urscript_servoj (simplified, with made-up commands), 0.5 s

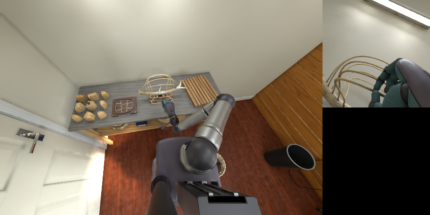R joints 37 100 29 116 -66 -96 -39, 475 144 143, 83 44 -34, 35 7 94, 0, tips 18 37 106, 19 52 108, 7 44 67, -10 41 60, -22 40 54. Torso joints 797. Base. Head 0 60. Camera 9 153 866, 50 0 -87, 0 -100 0
servoj([0.6416, 1.7410, 0.5001, 2.0228, -1.1544, -1.6801, -0.6851])
rq_move(255)
set_thumb([0.018, 0.037, 0.106])
set_index([0.019, 0.052, 0.108])
set_middle([0.007, 0.044, 0.067])
set_ring([-0.010, 0.041, 0.060])
set_little([-0.022, 0.040, 0.054])
set_torso([0.797])
set_base([0.000, 0.000, 0.0000])
set_head([0.0013, 1.0478])

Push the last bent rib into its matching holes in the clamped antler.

servoj([0.6360, 1.7405, 0.5084, 2.0024, -1.1454, -1.6681, -0.6708])
set_thumb([0.018, 0.039, 0.105])
set_index([0.019, 0.050, 0.107])
set_middle([0.007, 0.044, 0.066])
set_ring([-0.010, 0.042, 0.060])
set_little([-0.021, 0.041, 0.054])
